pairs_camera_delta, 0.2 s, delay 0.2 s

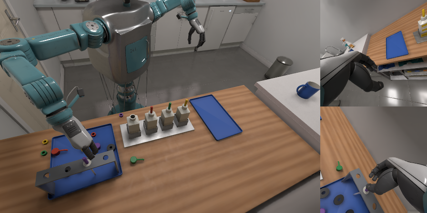R -239 144 508, -9 66 75, 70 57 -42, 19, tips 15 30 124, 24 64 125, 7 64 125. L 216 -398 957, -10 66 74, -81 -48 33, 46, tips 15 -16 124, 23 -77 125, 6 -77 126. Base. Camera 710, 10 -66 -75

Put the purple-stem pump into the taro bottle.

R: position x=-17 y=+17 z=-10 rotation rx=+0.0 ry=-0.2 rz=+0.0 thumb thumb_x=+0 thumb_y=+0 thumb_z=+0 index index_x=+0 index_y=+0 index_z=+0 middle middle_x=+0 middle_y=+0 middle_z=+0 | L: position x=+0 y=+0 z=+0 grip=-1 thumb thumb_x=+0 thumb_y=+0 thumb_z=+0 index index_x=+0 index_y=+0 index_z=+0 middle middle_x=+0 middle_y=+0 middle_z=+0 | base forward=+0 left=+0 turn_left=+0.0
